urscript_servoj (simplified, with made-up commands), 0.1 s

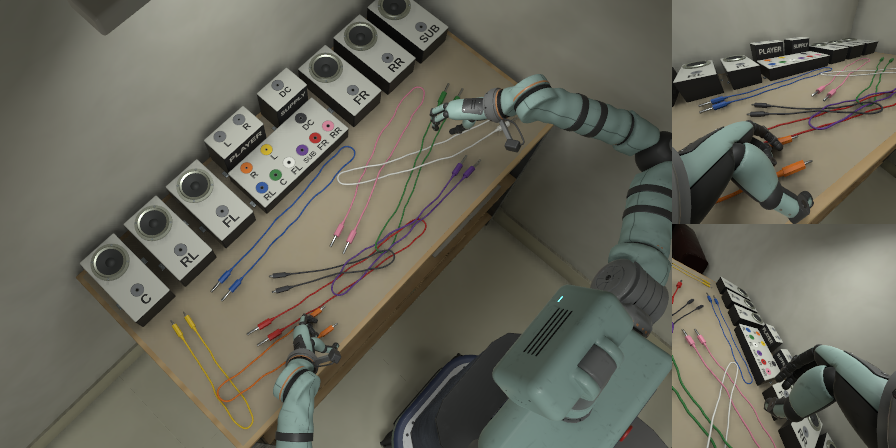R joints 42 82 -10 109 105 -66 23, 560 -314 228, 22 13 -97, 84 48 25, 23, tips 13 22 105, 18 57 105, 4 57 105. L joints 36 57 -32 115 81 -62 70, 481 139 21, -24 -58 -78, -97 16 17, 41, tips 13 -2 101, 13 -74 99, 5 -36 62. Torso joints 161. Base. Camera 289 305 1421, 23 -25 -94, -73 -68 0
right: servoj([0.7379, 1.4390, -0.1717, 1.9014, 1.8291, -1.1526, 0.3945])
right: rq_move(184)
right: set_thumb([0.013, 0.022, 0.105])
right: set_index([0.018, 0.057, 0.105])
right: set_middle([0.004, 0.057, 0.105])
left: servoj([0.6220, 0.9976, -0.5554, 2.0154, 1.4203, -1.0789, 1.2302])
left: rq_move(126)
left: set_thumb([0.013, -0.002, 0.101])
left: set_index([0.013, -0.074, 0.099])
left: set_middle([0.005, -0.036, 0.062])
set_torso([0.161])
set_base([0.000, 0.000, 0.0000])

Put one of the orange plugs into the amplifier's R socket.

right: set_index([0.018, 0.057, 0.104])
right: set_middle([0.004, 0.056, 0.105])
left: servoj([0.6059, 0.9927, -0.5488, 2.0198, 1.3990, -1.0591, 1.2163])
left: rq_move(169)
left: set_thumb([0.013, -0.013, 0.090])
left: set_index([0.014, -0.064, 0.091])
left: set_middle([0.005, -0.037, 0.063])
set_base([0.000, 0.000, -0.0002])
